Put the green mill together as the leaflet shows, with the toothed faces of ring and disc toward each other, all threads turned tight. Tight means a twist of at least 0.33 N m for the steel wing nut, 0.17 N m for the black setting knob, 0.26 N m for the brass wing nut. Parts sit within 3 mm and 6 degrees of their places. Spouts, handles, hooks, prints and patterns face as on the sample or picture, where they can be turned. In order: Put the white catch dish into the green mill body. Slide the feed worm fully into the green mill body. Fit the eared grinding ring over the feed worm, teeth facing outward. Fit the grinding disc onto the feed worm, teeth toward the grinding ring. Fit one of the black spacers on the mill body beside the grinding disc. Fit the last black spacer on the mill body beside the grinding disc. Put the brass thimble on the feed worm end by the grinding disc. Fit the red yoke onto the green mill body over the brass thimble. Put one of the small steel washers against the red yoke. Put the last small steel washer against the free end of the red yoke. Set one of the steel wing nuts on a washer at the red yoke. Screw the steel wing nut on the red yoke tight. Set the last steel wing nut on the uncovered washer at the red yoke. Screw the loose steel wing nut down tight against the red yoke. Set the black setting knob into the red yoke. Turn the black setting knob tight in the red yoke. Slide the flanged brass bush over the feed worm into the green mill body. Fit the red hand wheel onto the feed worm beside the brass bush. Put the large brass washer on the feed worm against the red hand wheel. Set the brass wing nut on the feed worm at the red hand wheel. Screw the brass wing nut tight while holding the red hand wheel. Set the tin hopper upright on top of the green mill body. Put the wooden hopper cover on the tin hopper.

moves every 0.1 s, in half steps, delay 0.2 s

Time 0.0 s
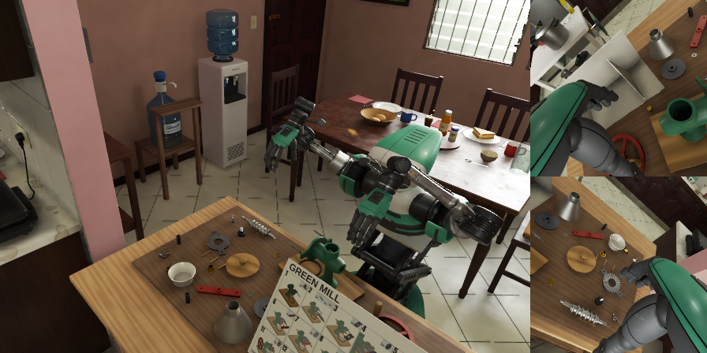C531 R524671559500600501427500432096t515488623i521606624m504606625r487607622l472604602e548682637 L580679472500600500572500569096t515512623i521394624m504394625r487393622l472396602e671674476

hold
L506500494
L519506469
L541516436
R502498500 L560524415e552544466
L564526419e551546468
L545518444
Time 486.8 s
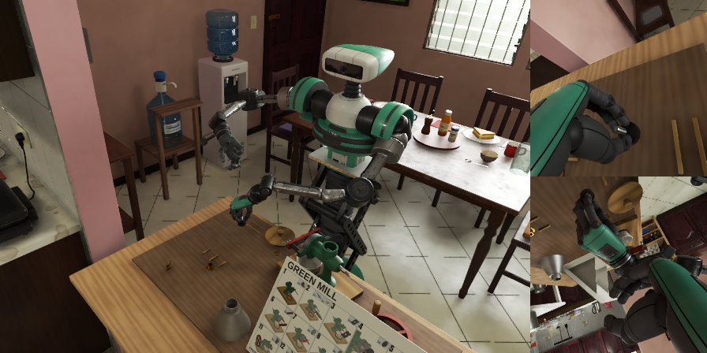C531 R470675561494500400573569496022t515528624i524565625m507565625r490541566l479540560e487658687 L485734551500600500594500466009t515467625i523441626m506443625r490458560l479459554e590684531

R498454508481486521500 L492446504529496511500
R496456510479484523500 L490438506533496512500
R497468514477484523500 L488438507533496514500
R497482518475484523500 L488438507533494514500
R497492522473486525500 L488438507535494512500
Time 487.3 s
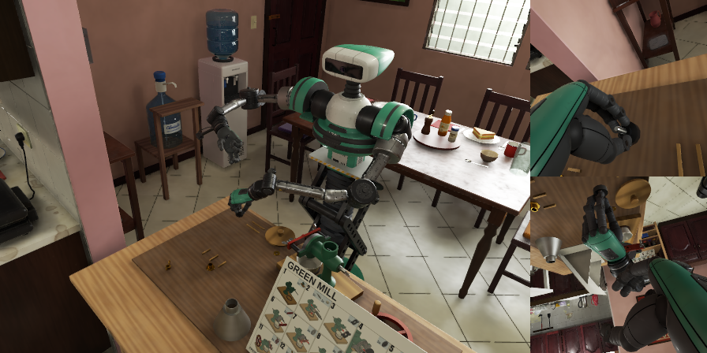C531 R470664563507486401561579493048t515515624i524579625m507578625r490541566l479540560e488657689 L483721553490597523594516471009t515467625i523441626m506443625r490458560l479459554e593685530

R497498522473488525500 L490438506535494512500e504504500
R497500522473490523500 L488438507533496512500
R497502522473490523500 L488440505533496514500
R497504522473492525500 L488440507535494514500
R499508522471492525500e513516513 L490440506535494512500
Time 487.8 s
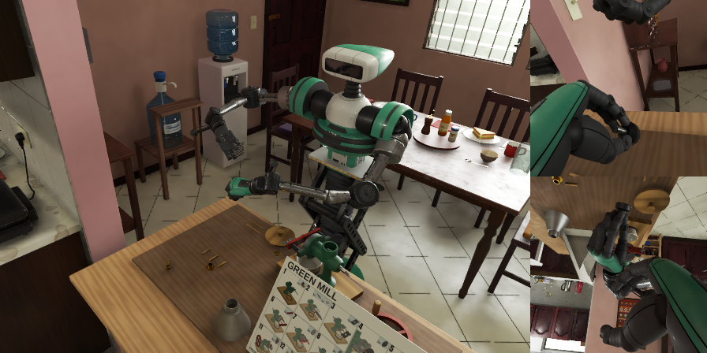C531 R469662569523467409545587479049t515515624i524579625m507579625r490541566l479540560e490656693 L479704556478584549592535483009t515467625i523441626m506443625r490458560l479459554e594687531

R499516522471494525500e516534509 L488438509533494512500
R499548518475496523500e524566503 L488442509533496512500
R497576512477498523500e534596490 L488444509531496513500
R498598510479500519500e539606482 L492456504527496511500
R498596506481502517500e537586480 L494464504520496509500
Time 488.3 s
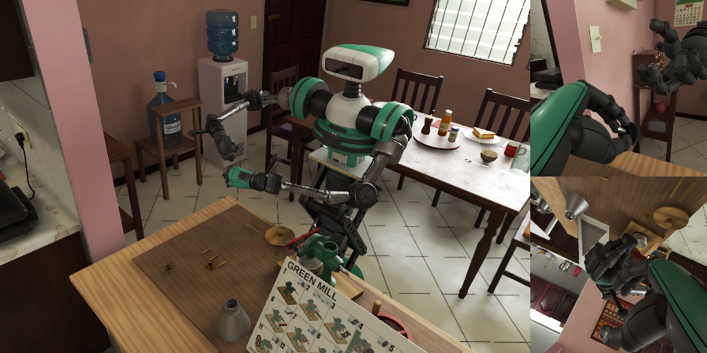C531 R469671575537452421525588459049t515515624i524579625m507579625r490541566l479540560e495669694 L475687559465561571587549501009t515467625i523441626m506443625r490458560l479459554e593690535

R500580504487502513500 L496480502t499493498m500503499
R500558502490502510500
R500532502 L500498500
R500510500498500502500
hold
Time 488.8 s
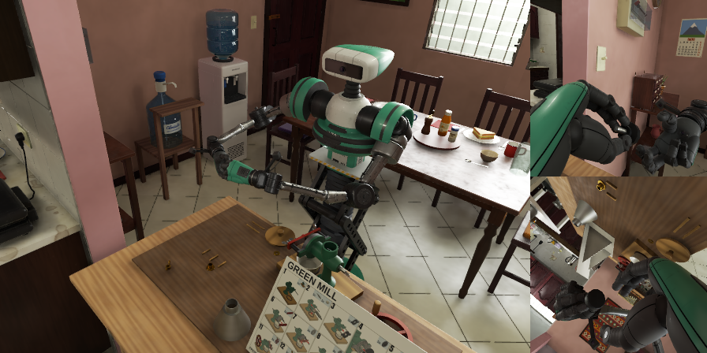C531 R469689577542448426515585449049t515515624i524579625m507579625r490541566l479540560e502683690 L474681559461553576585552507009t514467624i523442625m506443626r490458560l479459554e592691536

hold
R499494486500502502500
R497488472498506502500 Lm500504498
R500482458498508502500 L502500500502500500500
R504478454498506502500
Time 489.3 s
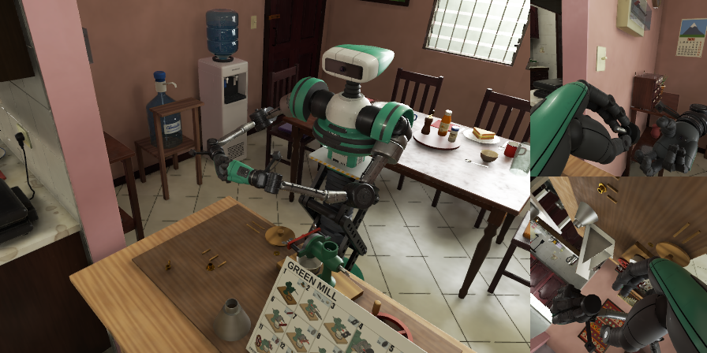C531 R469689575542448426514584448049t515515624i524579625m507579625r490541566l479540560e501684688 L474681559461553576585552507009t514467624i523442625m506443626r490458560l479459554e592691536

R508478460500504502500
R509482474
R505490488
hold
hold
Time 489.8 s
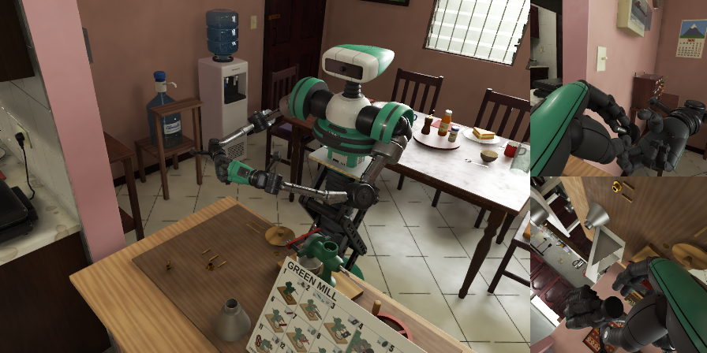C531 R470684565540447425511584447049t515515624i524579625m507579625r490541566l479540560e500685685 L474681559461552576585552508009t514467624i523442625m506443625r490458560l479459554e592691537

Rt500503500i500498500m500497500
Rt500506500i500495500m500495500
Rm500495500
Rt500504500i500496500m500495500
Rt500504500i500496500m500495500
Ri500496500m500495500
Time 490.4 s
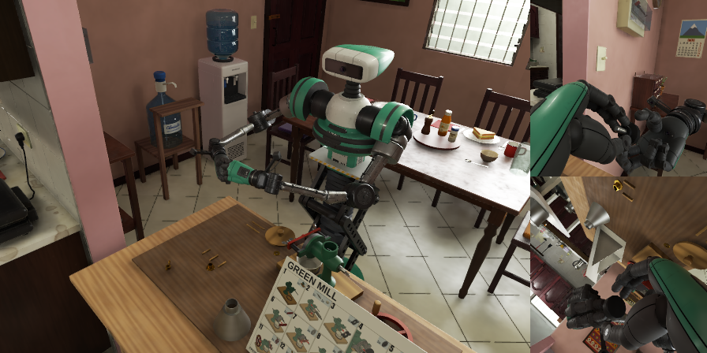C531 R470684565539447425511584447038t515520624i524574625m507573625r490541566l479540560e500685685 L474682559461552576585552508009t514467624i523442625m506443625r490458560l479459554e592691537

Rt500504500i500496500m500495500
Rt500504500i500496500m500499500
Rt500504500i500496500
Rt500504500i500496500
Rt500499500i500498500
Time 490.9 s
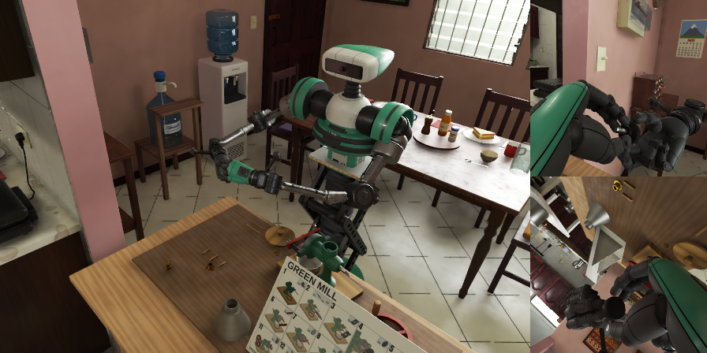C531 R470684565539448425511584447029t515525625i524568625m507569626r490541566l479540560e500685685 L474681559461552576585552508009t514467624i523442625m506443625r490458560l479459554e592691537

Rt500506498m499495498l500500499
Rt501513497i499495499m499492498r500500497l500500497
Rt501518495i499492498m500491497
Rt501516496r500500497l501500497 Lt501493498r500500501l500500501
Rt501516496i499491498m500490497r500500497l501501498
